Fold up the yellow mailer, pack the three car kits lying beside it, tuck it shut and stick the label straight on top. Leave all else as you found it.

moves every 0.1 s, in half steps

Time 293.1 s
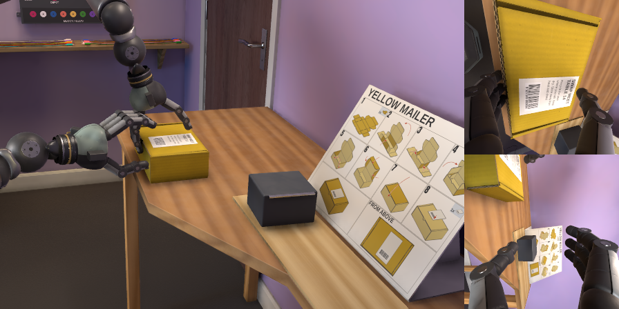C522 R459604514585509551508400505080t500450645i523548647m500548647r477547647e384585404 L463621575532594511589466530120t500569645i523432646m500431646r477431646e399519619

L530496512r500501501
L509488504i500501501
L489476497
L486460494e490472494
L494452493
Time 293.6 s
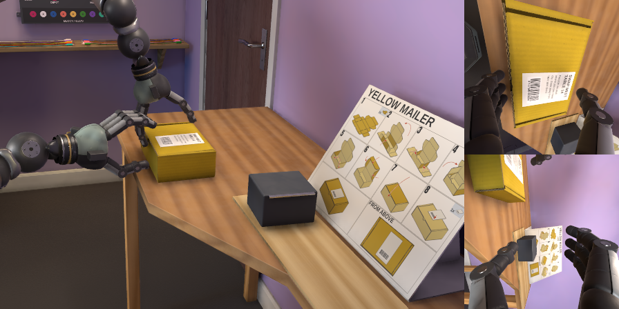C522 R459603514585509551507400505080t500450645i523548647m500548647r477547647e384585404 L465615575533594511589466530120t500570645i523432647m500432646r477432647e399517619

L498458494
L501470496
L499484498
L498494501
hold
hold
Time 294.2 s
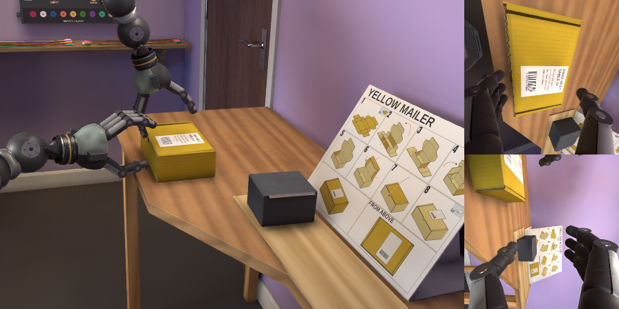C522 R459603514585509551507400505080t500450645i523548647m500548647r477547647e384585404 L465610574532594511589466530120t500570645i523432647m500432647r477432647e397513617

L511498503
L527500507
L542502509
L550502509
L537510506
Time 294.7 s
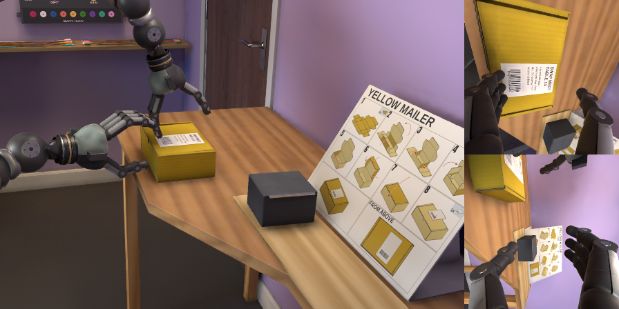C522 R459604514585509551508400505080t500450645i523548647m500548647r477547647e384585404 L475611575532594511589466530120t500570645i523432647m500432647r477432647e400516614

L518518505
L505522503
L501522502
L510512508
L524506512
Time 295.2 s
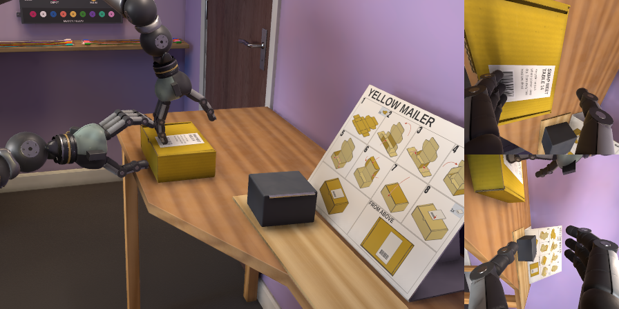C522 R459603514585509551507400505080t500450645i523548647m500548647r477547647e384585404 L479615576532594511589467530120t500570645i523430646m500432647r477431647e402519612

L533506514499498498500i500502500r500501500
L533504514
L533504514i500505501
L533504516
L527504513
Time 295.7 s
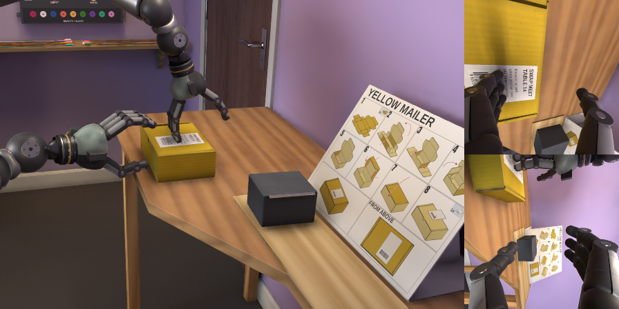C522 R459603514585509551507400505080t500450645i523548647m500548647r477547647e384585404 L487615579531595511589468531122t500570645i523431646m500430646r477430646e404523608

L519504509i500504502m500503501r500503501
hold
L503504503m500504502r500504501
Li500506502
Lm500503501r500502500
L501504502i500506502r500499500
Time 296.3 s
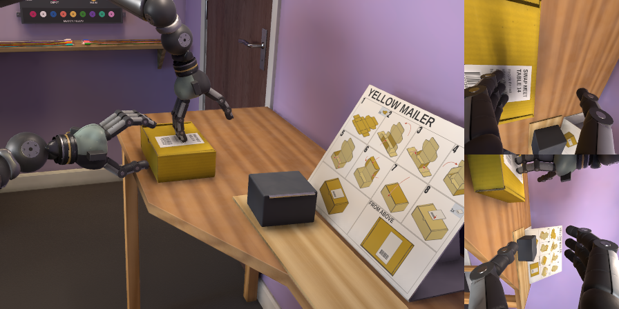C522 R459603514585509551507400505080t500450645i523548647m500548647r477547647e384585404 L489615580531595511589468531121t500570645i523431646m500431647r477434647e404524606

L501496502m500504501
L501486502
L501472502i500502501m500501500r500499500
L499458502i500498499m500498499
L489450507499500502500i500497499
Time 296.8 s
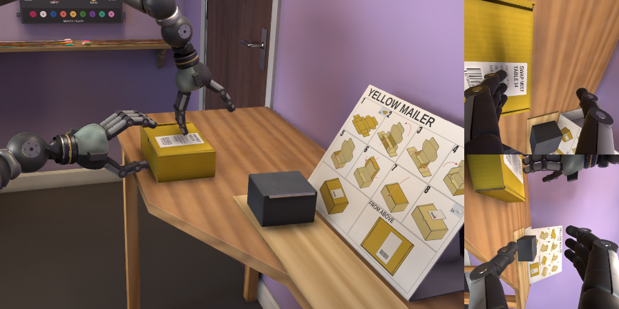C522 R459603514585509551507400505080t500450645i523548647m500548647r477547647e384585404 L490608580532594511589466531119t500570645i523435648m500433647r477432647e403521607

L479450516496500509500i500497499e490470501
L465446530493500519500
L450440543491500527500
L442440547490500530500
L444440546488500530500
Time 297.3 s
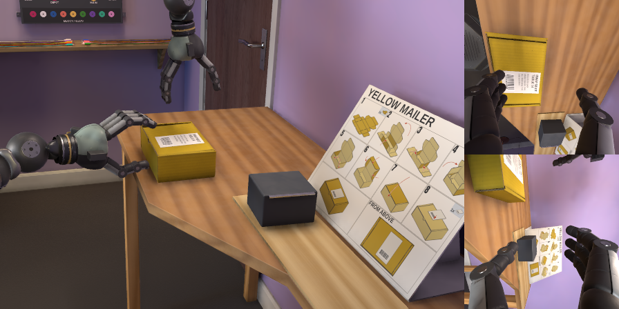C522 R459604514585509551508400505080t500450645i523548647m500548647r477547647e384585404 L480595589514599505593485533120t500570645i523433647m500432646r477432647e399511610

L454454535490500525500
L467466524495500518500e495484481
L480484512e498490484
Le501498489
hold
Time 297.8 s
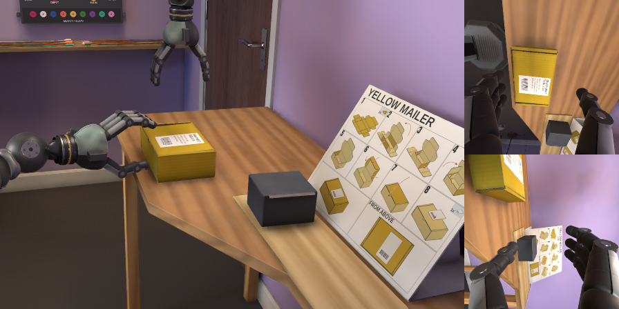C522 R459604514585509551508400505080t500450645i523548647m500548647r477547647e384585404 L472588594500600500594500533120t500570645i523432647m500432646r477432647e397507608

hold
hold
hold
hold
hold
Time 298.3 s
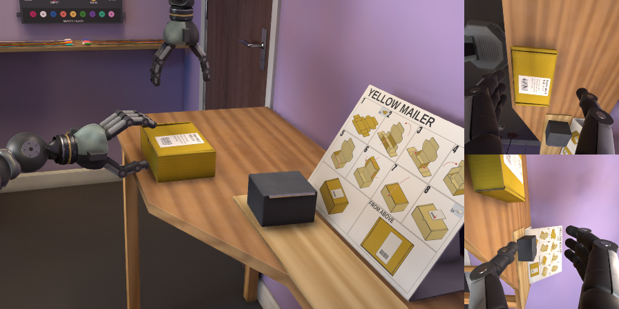C522 R459603514585509551507400505080t500450645i523548647m500548647r477547647e384585404 L473588594500600501594500533120t500570645i523432647m500432646r477432647e397507608

hold
hold
hold
hold
hold
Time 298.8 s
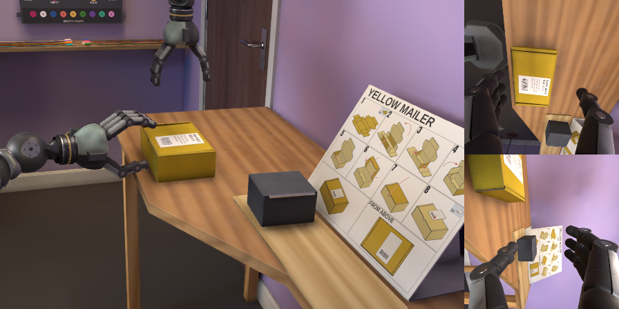C522 R459603514585509551508400505080t500450645i523548647m500548647r477547647e384585404 L473588594500600501594500533120t500570645i523432647m500432646r477432647e397507608

done
